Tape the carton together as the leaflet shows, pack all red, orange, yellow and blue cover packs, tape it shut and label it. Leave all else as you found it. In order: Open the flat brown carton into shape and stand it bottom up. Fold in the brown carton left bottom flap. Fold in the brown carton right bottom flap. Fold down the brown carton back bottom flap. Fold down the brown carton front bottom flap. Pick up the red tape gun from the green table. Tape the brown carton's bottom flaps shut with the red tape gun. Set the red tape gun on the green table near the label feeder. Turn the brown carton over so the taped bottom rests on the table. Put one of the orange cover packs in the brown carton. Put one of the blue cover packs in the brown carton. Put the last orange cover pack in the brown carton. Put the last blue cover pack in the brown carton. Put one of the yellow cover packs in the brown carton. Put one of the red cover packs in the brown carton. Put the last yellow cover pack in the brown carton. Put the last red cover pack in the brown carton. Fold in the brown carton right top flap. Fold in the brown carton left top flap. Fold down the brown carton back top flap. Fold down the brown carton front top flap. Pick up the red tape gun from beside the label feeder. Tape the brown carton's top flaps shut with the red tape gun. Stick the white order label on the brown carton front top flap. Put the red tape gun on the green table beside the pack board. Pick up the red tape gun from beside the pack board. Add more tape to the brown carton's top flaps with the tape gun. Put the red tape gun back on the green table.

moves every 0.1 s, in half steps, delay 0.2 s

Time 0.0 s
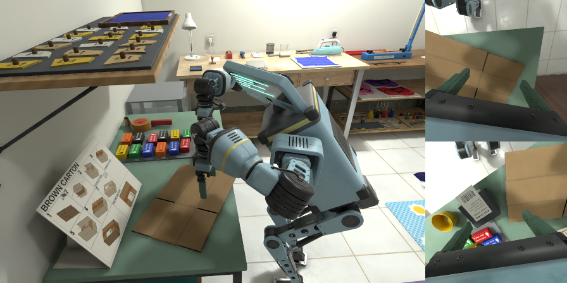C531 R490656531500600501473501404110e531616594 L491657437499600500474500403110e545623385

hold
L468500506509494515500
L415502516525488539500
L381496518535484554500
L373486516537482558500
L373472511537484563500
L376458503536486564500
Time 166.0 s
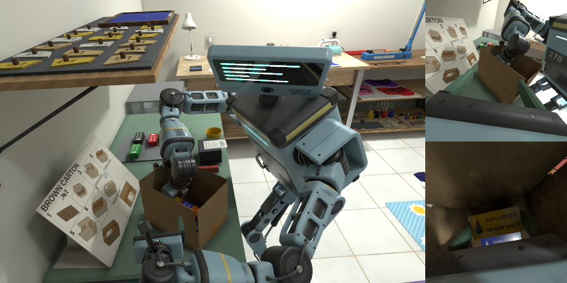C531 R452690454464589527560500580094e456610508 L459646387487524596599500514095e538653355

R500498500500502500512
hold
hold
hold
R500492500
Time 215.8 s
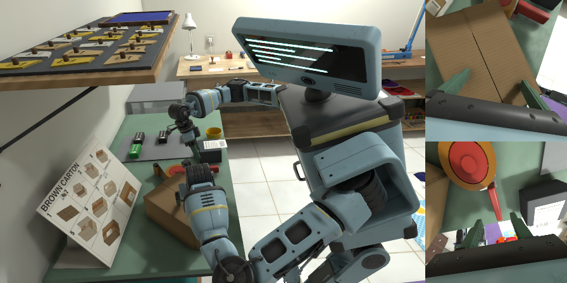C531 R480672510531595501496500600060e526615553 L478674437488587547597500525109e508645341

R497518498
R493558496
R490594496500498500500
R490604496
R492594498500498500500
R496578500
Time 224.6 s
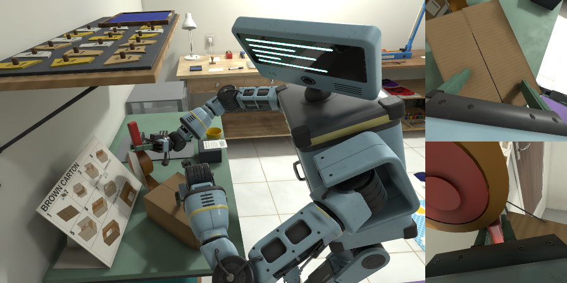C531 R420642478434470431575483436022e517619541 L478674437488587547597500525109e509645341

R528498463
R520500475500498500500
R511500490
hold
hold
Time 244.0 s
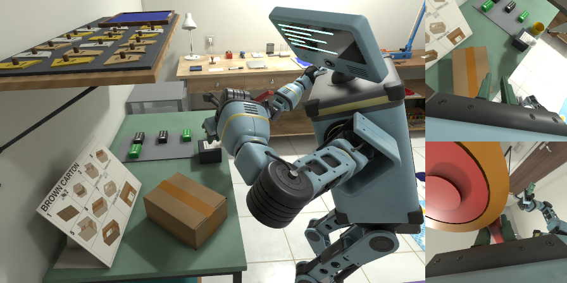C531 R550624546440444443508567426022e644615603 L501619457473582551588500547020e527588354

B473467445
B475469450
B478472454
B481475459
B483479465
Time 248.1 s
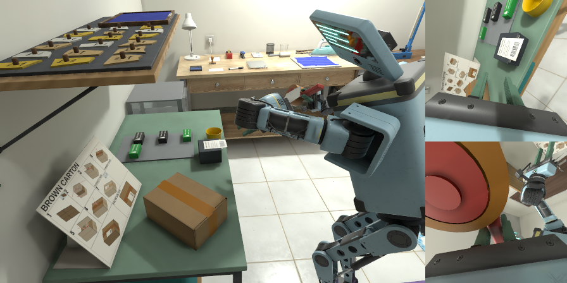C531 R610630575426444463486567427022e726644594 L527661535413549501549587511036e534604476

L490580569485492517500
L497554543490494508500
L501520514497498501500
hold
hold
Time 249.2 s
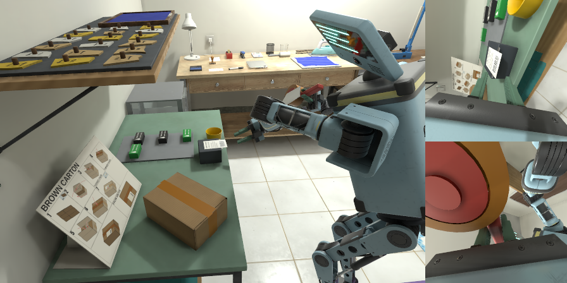C531 R610630575426444463486567427022e726644594 L524677548408538491537593504036e548614495

hold
L465514504500498500500
L431528509
L427528504500498500500
L449518499500500500494
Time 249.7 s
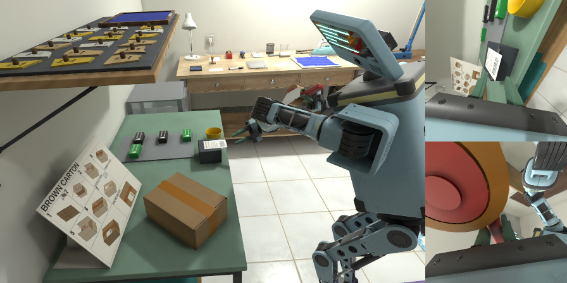C531 R611630575426444463486567427022e726644594 L517680549408538489537593504036e548617494

L473504498
hold
L500494500500500500494
L500494500
L500496500500500500494
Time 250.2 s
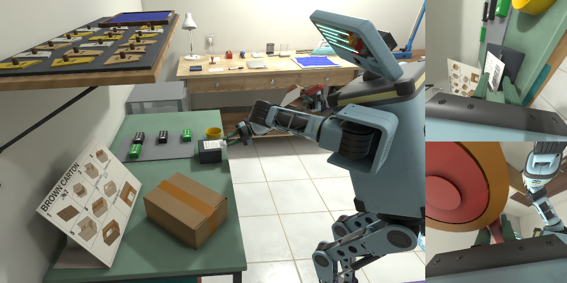C531 R610630575426444463486567427022e726644594 L510681549408538489537593504024e546618493

hold
L500500500500500500494
hold
L500500500500500500496
hold
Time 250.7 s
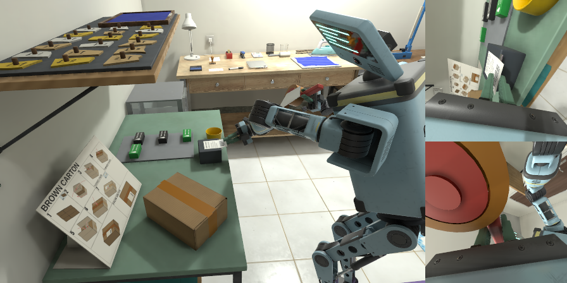C531 R610630575426444463486567427022e726644594 L510681549408538489537593504012e546617493

L500498500500500500497
hold
L501500498
L501500498
hold
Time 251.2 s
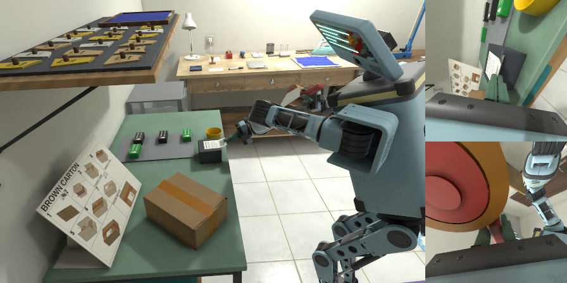C531 R610630575426444463486567427022e726644594 L510680549408537489537593504001e546617493

hold
hold
L503480499
L507454500
L518430502
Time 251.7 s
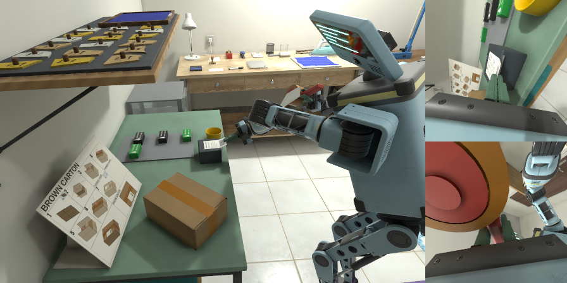C531 R610630575426444463486567427022e726644594 L510679549408537489537593504000e546616492

L524420499502500497500
L518426478502504485500
L503438453500510469500
L483456424501516456500
L470468404502520452500
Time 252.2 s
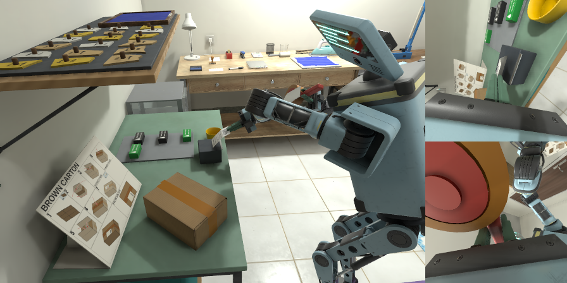C531 R611630576426444463486567427022e726644594 L514661545412548493548588503000e539601483

L464478391500522455500
L463482388498522461500e455476329
L461486389498520468500e474486336
L459486388497518475500
L460490386495518481500
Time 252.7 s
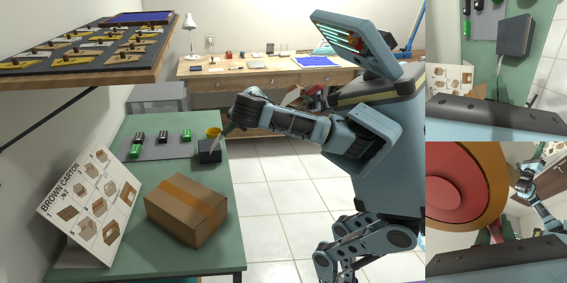C531 R610629575426444463486567427022e726644594 L505654517436576508576564491000e524591440

L459486388497518489500
L457492387499518494500
L455492386499518497500
L455494386500518500500
L454496387501518506500
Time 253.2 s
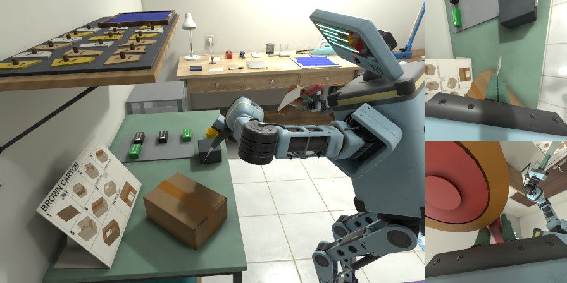C531 R610630575426444463486567427022e726644594 L494651486447583517579556476000e529600401

L453500386504518512500
L452500388507520516500
L453502389511520521500e592580409
L452504388515520526500e600588421
L451506392518520532500e606586434
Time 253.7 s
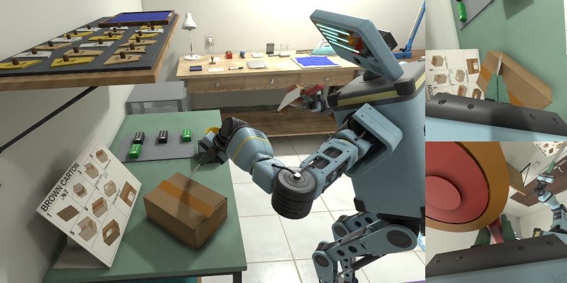C531 R610630575426444463486567427022e726644594 L482651456442575531567566466000e550618371

L454506399522522537500e599570453
L465510420521518534500
L475506442520512529500
L480506457518512525500e538504484
L480506457518510525500e531504488
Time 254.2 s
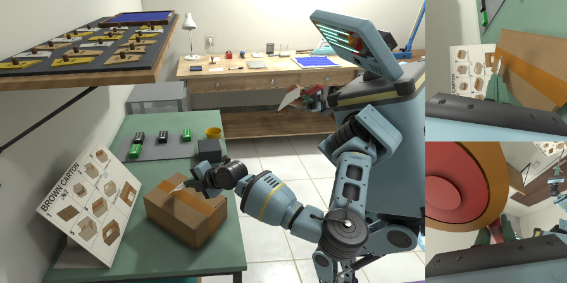C531 R610630575426444463486567427022e726644594 L471653433430548553539588472000e573635360

L485502467513506517500e519510495
hold
L498498499
hold
hold
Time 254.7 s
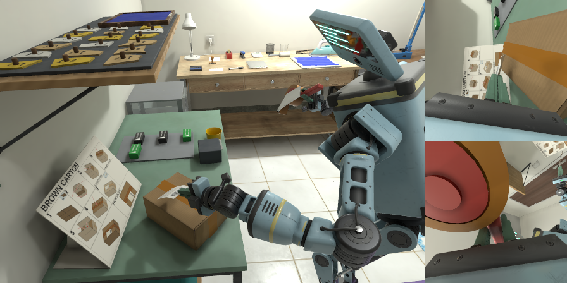C531 R610630575426444463486567427022e726644594 L469654426428535561527594478000e577636359

hold
hold
L502502501
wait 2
L500502500
hold
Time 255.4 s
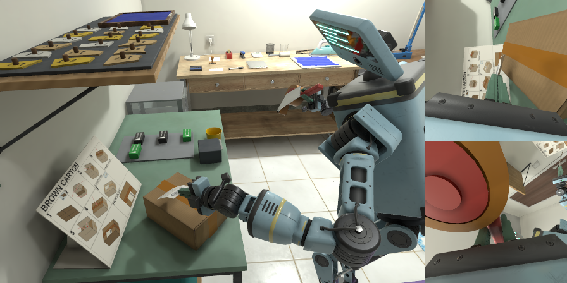C531 R610630575426444463486567427022e726644594 L469654426428535561527594478000e577636359

L500500500
L501510503
L502538508498500499500
L504560509494500494500
L504564505488500488500e487490502
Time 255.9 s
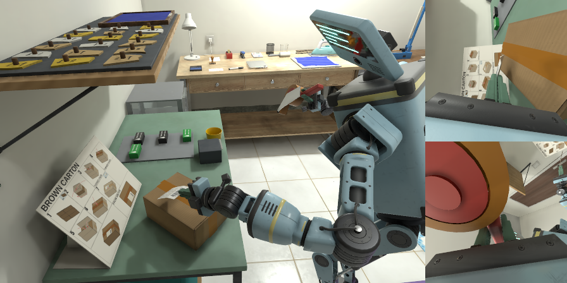C531 R610630575426444463486567427022e726644594 L469657427429535560527594477000e576636359

L506556499484500481500e479482504
L505544496477500472500e469466504
L505530496472500466500e460456508
L504522498466500463500e450460516
L503514499464500459534
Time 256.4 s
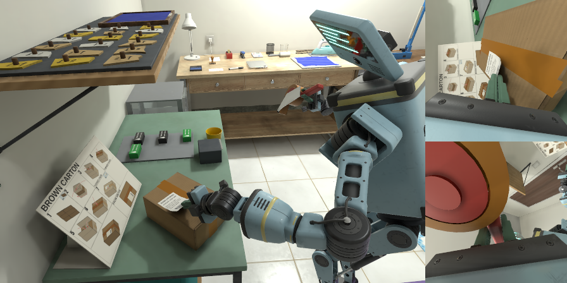C531 R610629575426444463486567427022e726644594 L470671427438559552545581462000e570629360

L495510504465500457500
L486502510464500459540
L486496510464500459530
L491502506464500459500
L492506505464500459500
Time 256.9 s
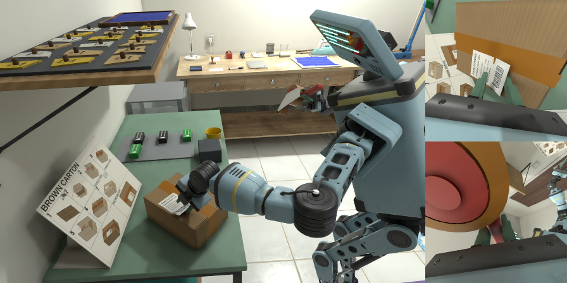C531 R610630575426444463486567427022e726644594 L468672429467590528569543442051e550617371

L491506506466500460500
L493508507466500460500
L496510507470500465500
L498514503482500480500
L498516499491500492500
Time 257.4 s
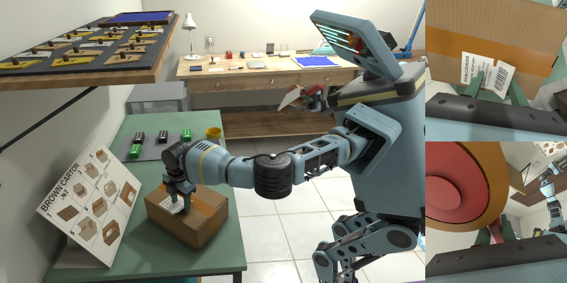C531 R610630575426444463486567427022e726644594 L467674431503600498576497436052e532609394

L499510497497500498500
L500510496
hold
hold
L504500493
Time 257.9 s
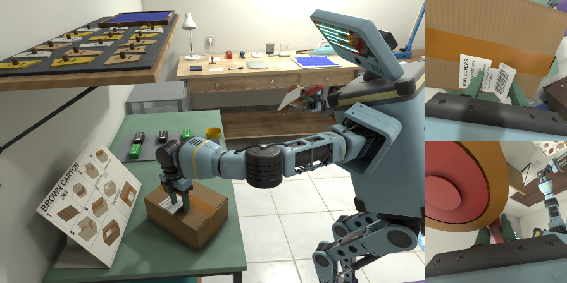C531 R611630575426444463486567427022e726644594 L466675431506600495576492436052e530609398

L509490489502500501500
L518486483504500505500
L525488478506500506500
L518494485
L506498494502500501500
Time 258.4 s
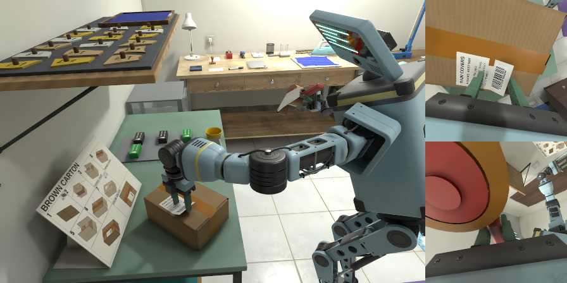C531 R610630575426444463486567427022e726644594 L470673428504600497576495436052e534610390

hold
hold
L470514496502500504500
L446526492504500505500e482494533
L458526493502500504500e485494528
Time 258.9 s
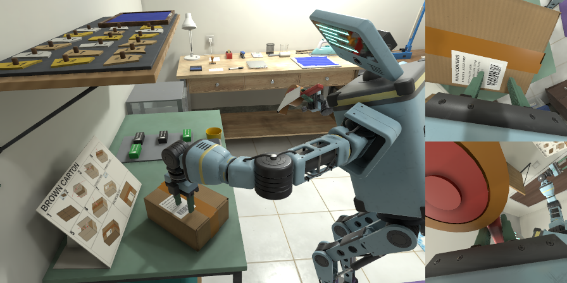C531 R611630575426444463486567427022e726644594 L468673427502600498576497436052e534610390

L483516497
hold
hold
L499510497
L501506498
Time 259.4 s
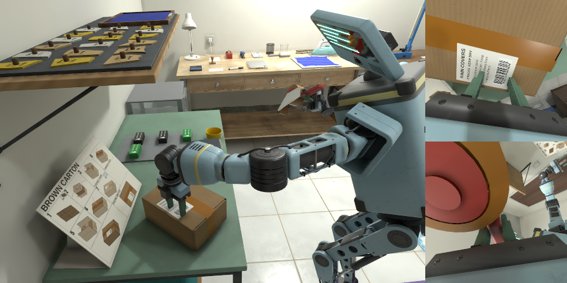C531 R611630575426444463486567427022e726644594 L463675426500600500576500435051e532609394

L512506512
L524506526
L534506537
L533506534
L522510521501500498500
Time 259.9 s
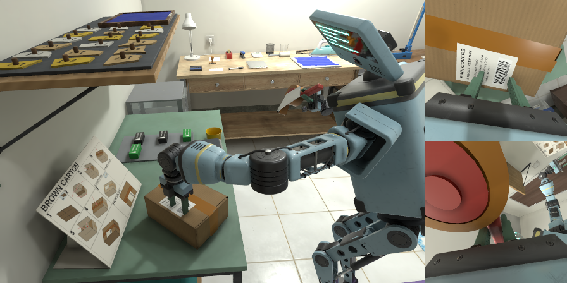C531 R610630575426444463486567427022e726644594 L467675431500600500577500436052e532609392

L509514508
L503516502
hold
L504510500
L500506504
L480506521
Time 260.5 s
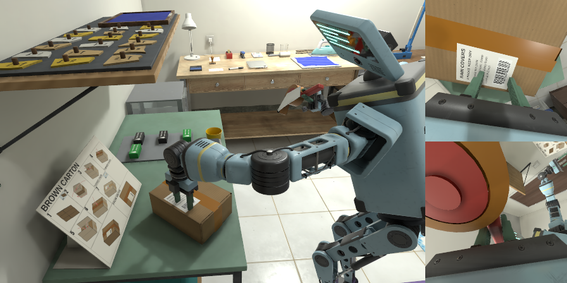C531 R611630575426444463486567427022e726644594 L469675433500600500577500436052e533609392

L462506538
L468510532
L487514513
L498516499
hold
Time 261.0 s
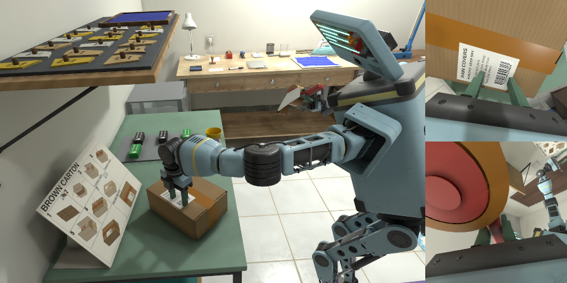C531 R611630576426444463486567427022e726644594 L463675439500600500577500436051e529609400

L499510497
L498506496
L487506483
L475506468
L469506462
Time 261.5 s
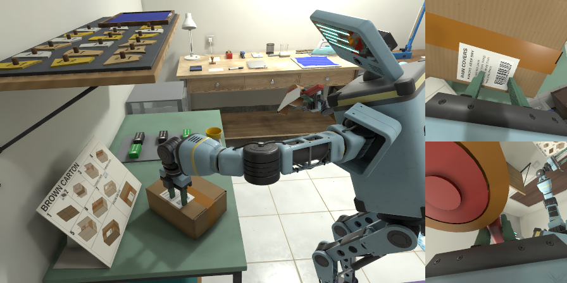C531 R611630575426444463486567427022e726644594 L463675439500600500576500436052e528609400

L471506463
L481510474
L493514489
L499516494
hold
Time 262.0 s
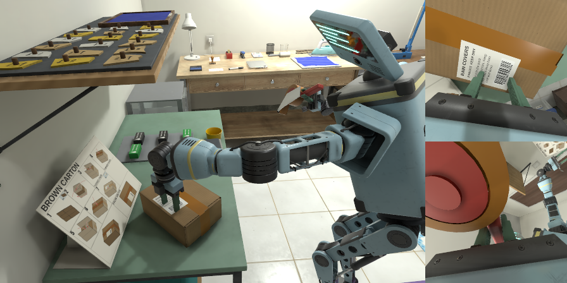C531 R611629575426444463486567427022e726644594 L457675432500600501576500436052e527609403

hold
L499494494
L495476497
L477474519500506500500e489484538
L461486540500514500500
L460502541499514502500
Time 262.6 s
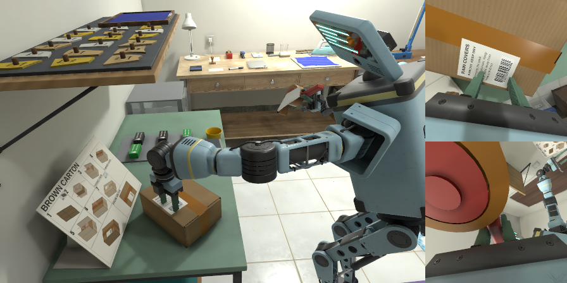C531 R610630575426444463486567427022e726644594 L456672431501600500576500435052e526608406

L473518528500508500500
L488524509
L497524501
L501516498
L502508501
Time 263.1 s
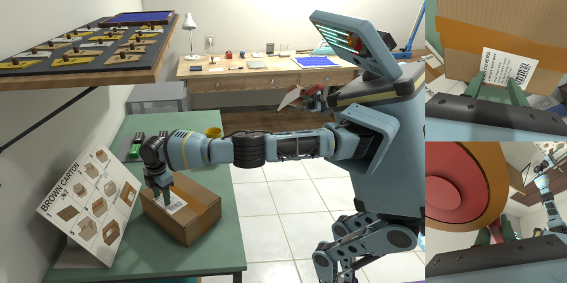C531 R610630575426444463486567427022e726644594 L449675438501600500571500430052e523611420

L502492501
L504474505
L522474521500500500500
L539488536
L535506531
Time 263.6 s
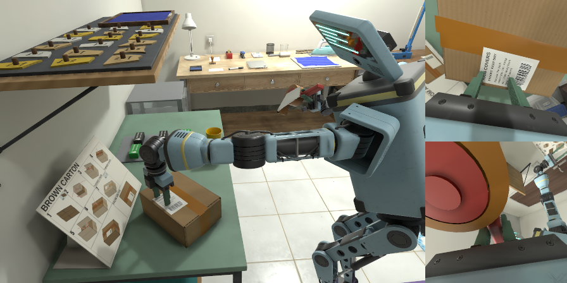C531 R610630575426444463486567427022e726644594 L449672440500600500571500430052e523608417

L520518517
L507526507
L502524501
L500514500
hold
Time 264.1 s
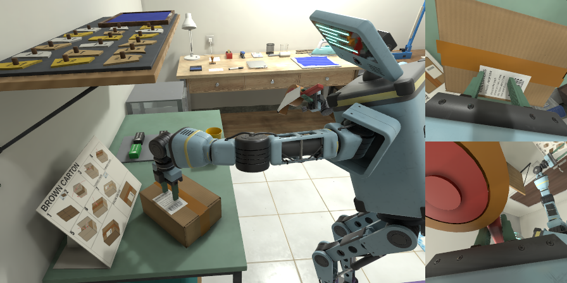C531 R610630575426444463486567427022e726644594 L456675445500600500571500430052e524608413

hold
hold
L501466498
L500422500
L499394502
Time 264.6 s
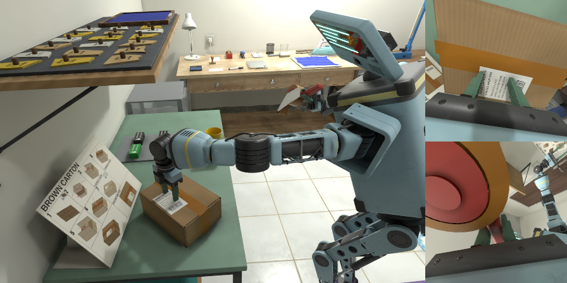C531 R610630575426444463486567427022e726644594 L456673445500600499571499430052e524608413

L503400499
L501438498
L498480499
L498500499
hold
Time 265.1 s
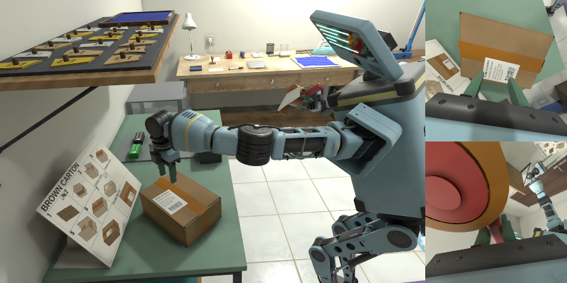C531 R611630575426444463486567427022e726644594 L456654445500600500571500429052e525601412

hold
B502498504
B507495511
B512491520
B517487529
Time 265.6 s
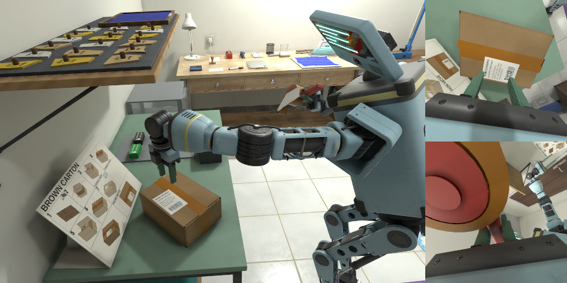C531 R609629575427444462487567427022e725644596 L456654443500600500572500430052e526601412

B522484537
B526481544
B531478551
B535475557
B538473563
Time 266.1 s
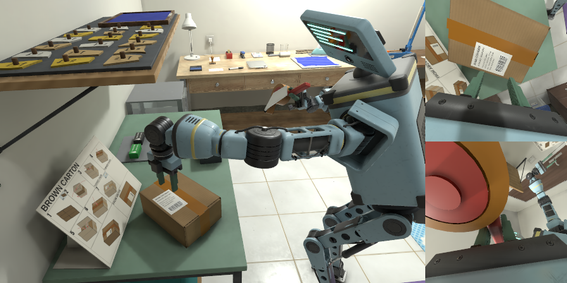C531 R591629582433444452498567426022e702644619 L458654430500600500581500442052e532601408

B541471569
B544469573
B547468576
B548467579
B550466581
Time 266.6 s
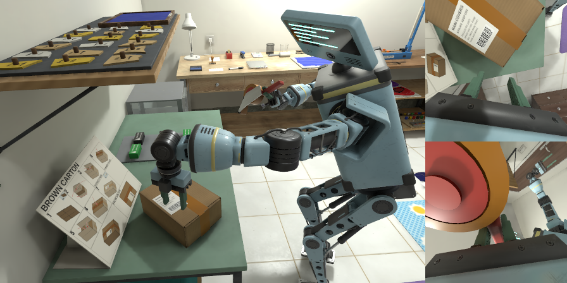C531 R557629588448444436517567427022e655644652 L468654406500600500593500465052e545601404

B551466583
R498498499502502501500 B551466583
B551466583
R501498498502500501500 B550466582
B548467580
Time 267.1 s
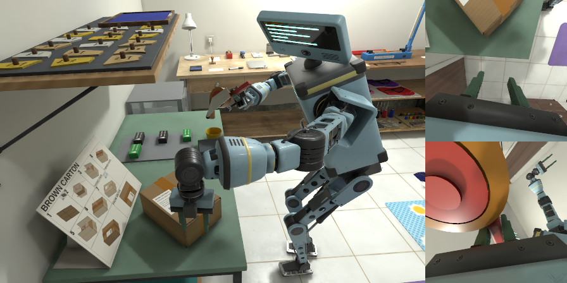C531 R516629582469444423538567436022e590644673 L487654382500600500600500495052e561601404

B546468576
B545469574
B542471568
B539473564
B534475558
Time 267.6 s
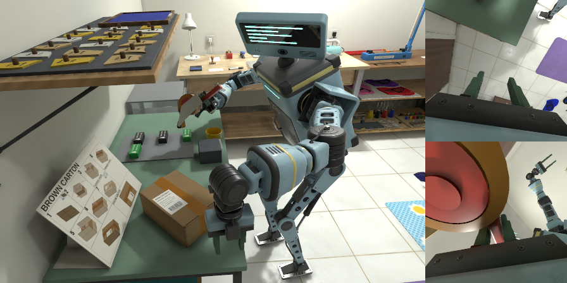C531 R482630566492444418555567450022e527644675 L510654366500600500597500523052e575601408

B531478552
B527481545
B522484536
B517487529
B512490522
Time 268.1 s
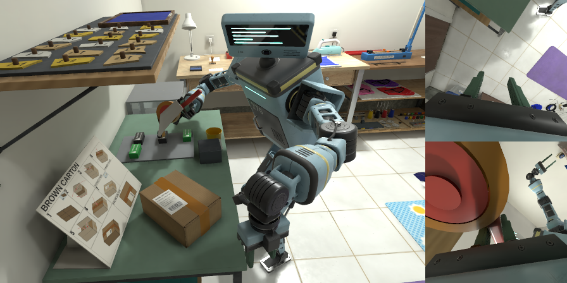C531 R462630551508444417563567461022e487644666 L527654359500600500591500540052e583601412

B507494513
hold
hold
hold
hold
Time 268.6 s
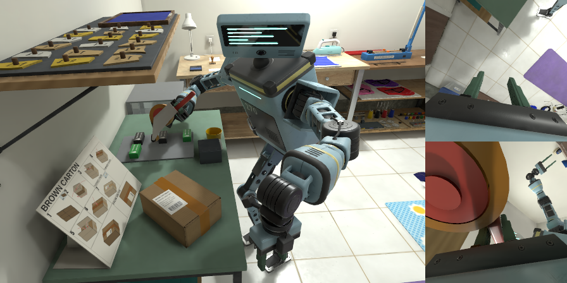C531 R458630547511444418565567463022e479644663 L531654358500600500590500544052e585601414

hold
R485522528524492510500
R470544559550484519500
R460554581561482523500
R455560588562484522500
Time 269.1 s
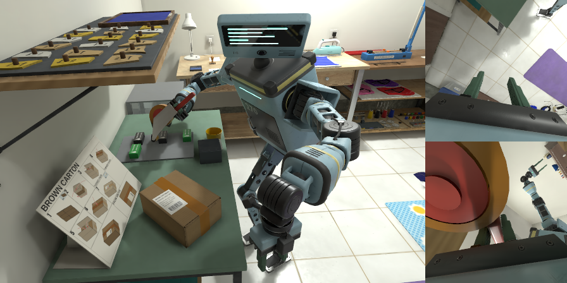C531 R456634553519460410562575479022e479635668 L531654358500600500590500544052e585601414

R452562593560484521500
R451562594557484521500
R450562596556484520500
R449562598556484520500
R449560598554484519500
